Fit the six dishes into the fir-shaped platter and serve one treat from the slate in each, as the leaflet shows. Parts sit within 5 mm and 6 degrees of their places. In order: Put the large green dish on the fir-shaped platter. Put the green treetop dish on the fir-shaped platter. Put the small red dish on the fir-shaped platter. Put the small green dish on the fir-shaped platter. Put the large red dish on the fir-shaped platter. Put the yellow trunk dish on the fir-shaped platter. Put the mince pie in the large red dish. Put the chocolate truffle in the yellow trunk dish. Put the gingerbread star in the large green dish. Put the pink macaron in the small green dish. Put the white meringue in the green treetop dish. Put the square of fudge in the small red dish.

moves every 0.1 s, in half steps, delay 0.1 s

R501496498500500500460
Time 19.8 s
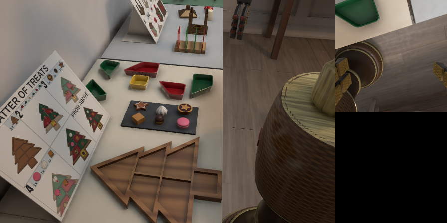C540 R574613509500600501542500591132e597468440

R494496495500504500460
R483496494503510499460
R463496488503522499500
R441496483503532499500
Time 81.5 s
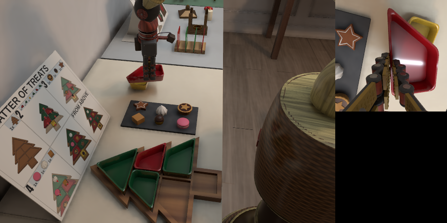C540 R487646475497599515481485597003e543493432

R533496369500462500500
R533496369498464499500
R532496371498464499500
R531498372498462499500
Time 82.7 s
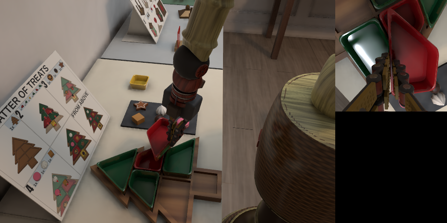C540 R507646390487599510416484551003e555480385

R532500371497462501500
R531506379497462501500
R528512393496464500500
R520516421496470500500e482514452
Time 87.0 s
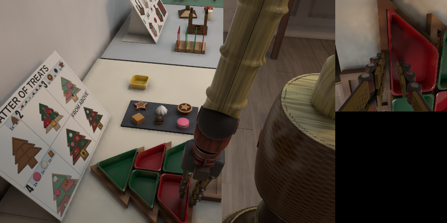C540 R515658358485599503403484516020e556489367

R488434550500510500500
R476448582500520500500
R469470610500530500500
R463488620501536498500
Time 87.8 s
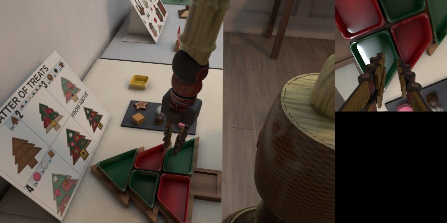C540 R502647400488599508419486557020e545480393

R464494623503540499500
R462496622504542500500
R462496622504542502500
R462494622502542501500
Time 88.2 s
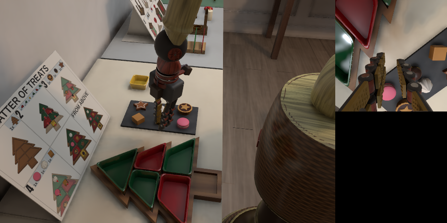C540 R495647423491599511436486576020e541483407

R462494622502542501500
R462496622502540501500
R462498622502540501500
R462498622503542499500
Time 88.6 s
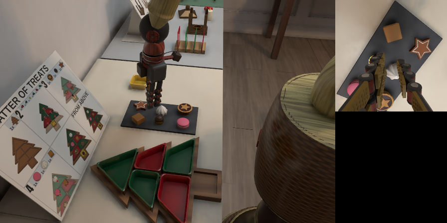C540 R486646449494599513462486591020e539489421

R462496622503542499500
R464498623502540501500
R465500621502540501500
R470506608502540501500
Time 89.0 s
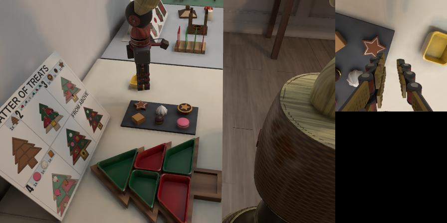C540 R477647479500599513494487599020e536498434

R472510589504536502500
R483514556504526502500
R492512529502516501500
R498508508502508501500
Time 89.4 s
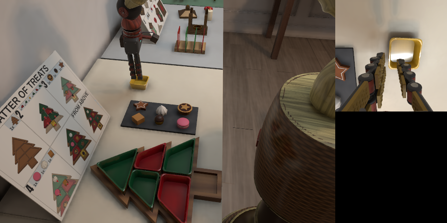C540 R472650492503599513515487598020e534507441

hold
hold
hold
hold
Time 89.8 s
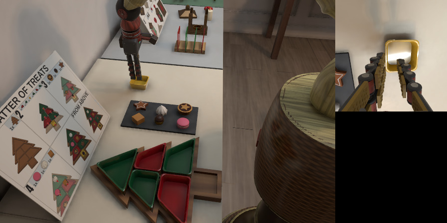C540 R472650493502599514516486598020e533508441

hold
R502506496500502500500
R503518495500506500500
R503532495500506500500
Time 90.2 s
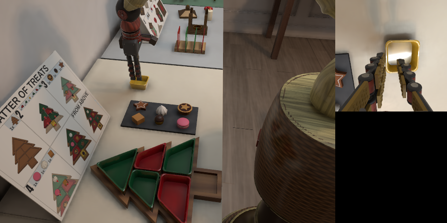C540 R472653492503599514518486597020e533509442

R502538496500506500500
R502536496
R501530498
R501518498
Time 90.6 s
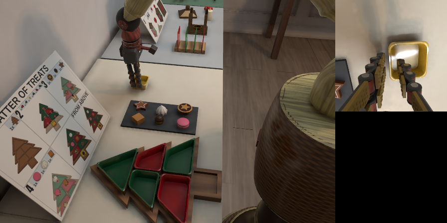C540 R472661492503599513521486597020e530515443

R503510499
R503504499
hold
hold
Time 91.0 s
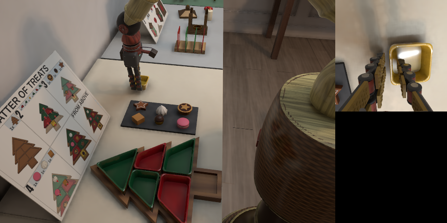C540 R472663492503599513520486597020e530517443

hold
hold
hold
R504494497
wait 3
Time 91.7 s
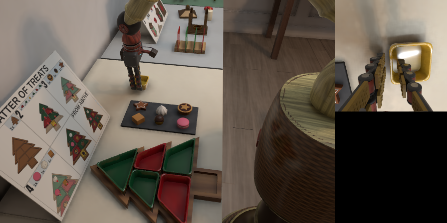C540 R472663492503599513520486597020e530516443

R501498498500500500480
hold
hold
hold
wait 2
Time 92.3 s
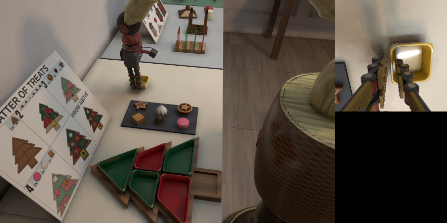C540 R472663492503599513520486597007e530516443

hold
hold
R502494501
R502480501
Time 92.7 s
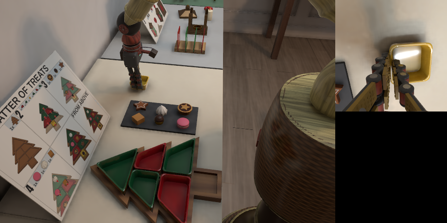C540 R472663492503599513520486597003e530516443

R504462497
R509436482
R516420461
R529430430
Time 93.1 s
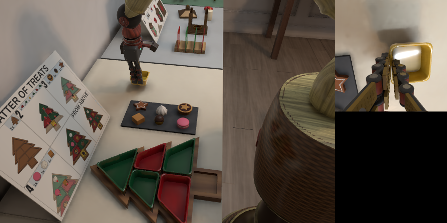C540 R474651488503599514520486597003e534506439

R544458401
R550480384501498498500
R549490381
R550496384
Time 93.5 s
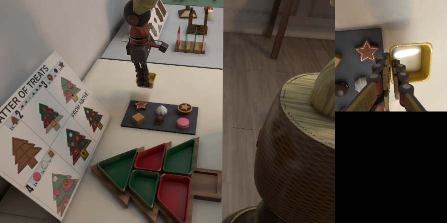C540 R484646465502599515520485597003e538493426

R552498385
R552498385
R552496385
R552496385498498499500
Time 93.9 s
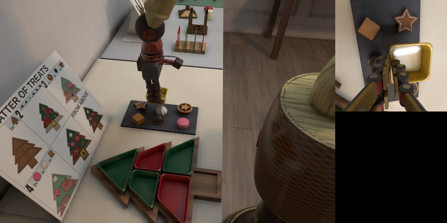C540 R494646440503599515520485597003e541486413

R550498384
R550498384
R552498385
R552498385
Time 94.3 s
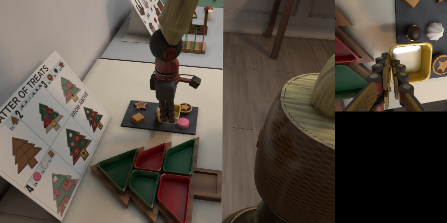C540 R505646414503599515519485597003e544481398

R552498385
R551496387500498500500
R552498385
R552500385
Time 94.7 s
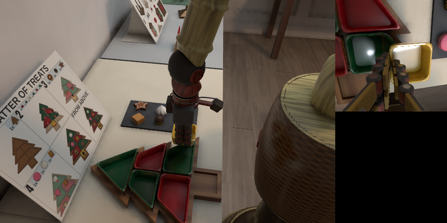C540 R516646389502599516518484597003e550479381

R550502389
R545508399
R537512414
R526518444
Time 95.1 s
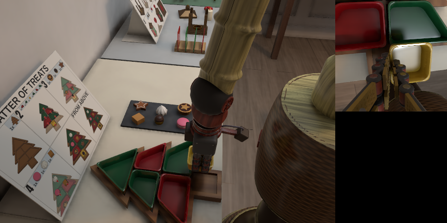C540 R525648367502599516518484597003e554480367

R515518471
R507512490
hold
R502496501500498500500
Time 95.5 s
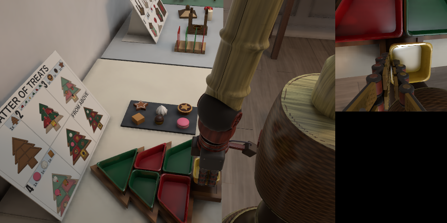C540 R527651363503599515518485597003e553482364

hold
hold
hold
hold
hold
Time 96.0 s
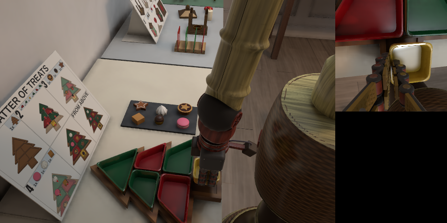C540 R527651363503599515517485597003e553482364

R503498504
hold
hold
hold
R503510499
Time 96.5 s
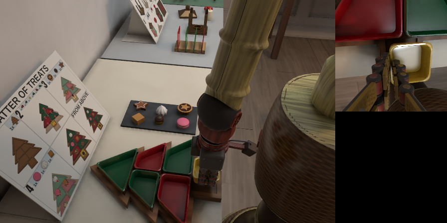C540 R527651363503599515517485597003e553482364

R504526497500502500500
R503536499
R500536500
R502528501
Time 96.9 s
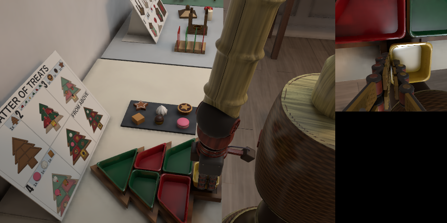C540 R527659363503599515517485597003e548489362

R504516502
hold
R504500500
hold
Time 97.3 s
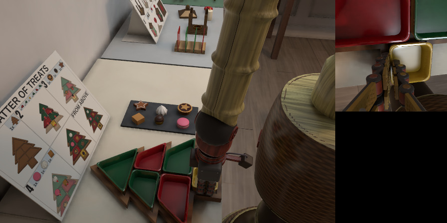C540 R527661363503599515518485597003e547491361

hold
R502496501
hold
hold
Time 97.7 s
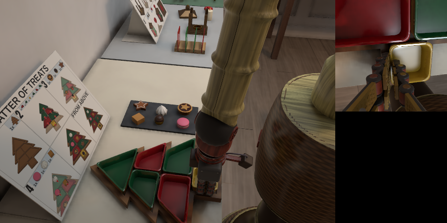C540 R527661363503599515518485597003e547491361

hold
R504498502500500500514
hold
hold
hold
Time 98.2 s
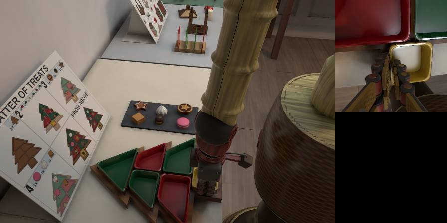C540 R527661363503599515518485597012e547491362

hold
hold
R502496501
R502486501
R504472502
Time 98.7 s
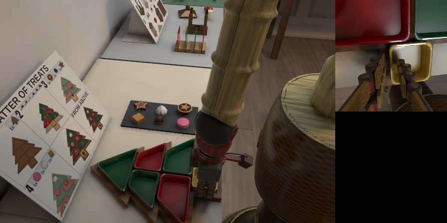C540 R527660363503599515518485597020e548490362

R502452519499500502500
R500432545
R497440581497502501500
R493464611496504500500
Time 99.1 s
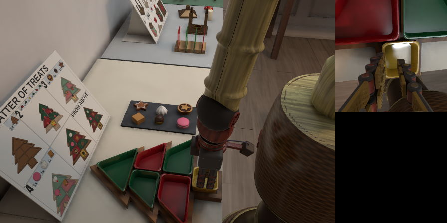C540 R526650369502599514518486597020e554480371

R491486628496504500500
R489494631496504500500
R492496631497504501500
R492496631496504503500
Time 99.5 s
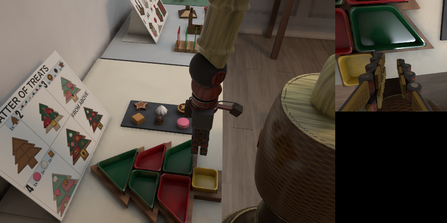C540 R524647397502600509521491597020e551478392

R492496631496504503500
R488498633497506501500
R488498633497506501500
R489498631496504503500
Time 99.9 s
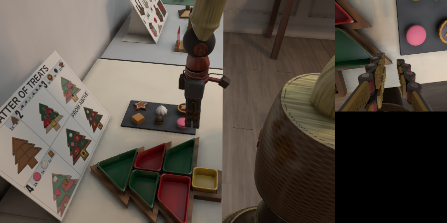C540 R521647425501600504525495597020e550478414

R491502623496504503500
R494510609497504501500
R494514578497502501500
R497518546500502500500
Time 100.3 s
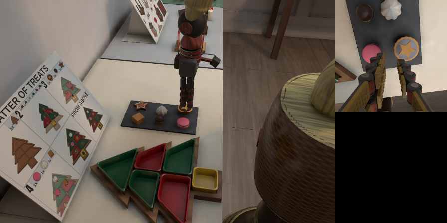C540 R519648450500600500527500596020e552483430

R500514518502502501500
hold
hold
hold
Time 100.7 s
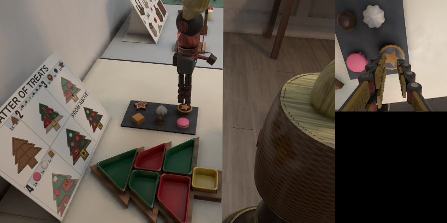C540 R519651454500600500528500596020e551484432

R502498501
hold
R502498501500500500540
R502502501500500500540
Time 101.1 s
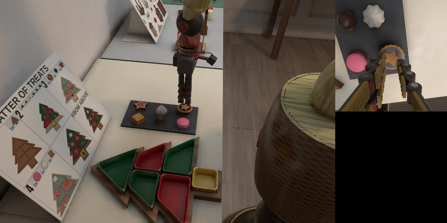C540 R519651454500600500528500596020e551485432

R503506499500500500540
R503508499500500500540
R503508499500500500540
R502508501500500500539
